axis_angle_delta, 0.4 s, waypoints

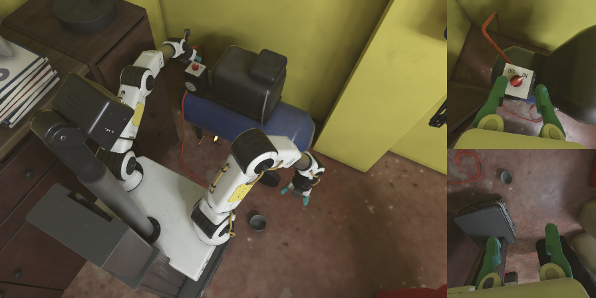R 309 -370 679, -17 0 -99, 0 -100 0, 72. L 705 301 692, 57 3 -82, 5 -100 0, 44. Camera -141 -321 1722, 42 23 -88, 48 -88 0

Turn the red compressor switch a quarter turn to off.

right position: 0.0 0.0 -1.8
left position: 0.0 0.0 -1.9
